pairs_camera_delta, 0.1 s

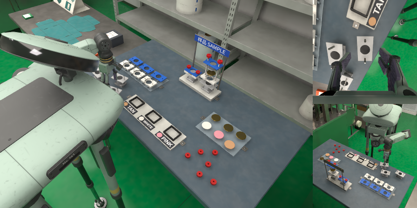R -245 -117 1188, 0 68 73, -43 66 -62, 75. Base. Camera 899, 0 -68 -73

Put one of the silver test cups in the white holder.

position x=+0 y=+7 z=+7
